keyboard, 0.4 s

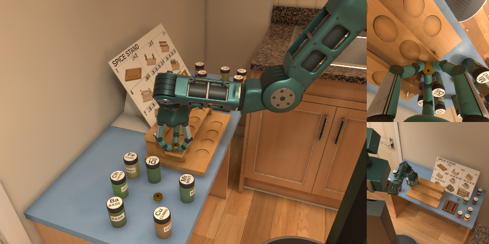R -41 597 737, 0 100 0, -10 0 -99, 20, tips 0 -17 152, 17 10 152, -16 9 152. Base. Camera 680, -2 57 82, 100 3 0

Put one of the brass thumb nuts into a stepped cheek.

> d1 r9 s1 q4 z8 thumb 0 -12 3 index 14 8 6 middle -14 8 6
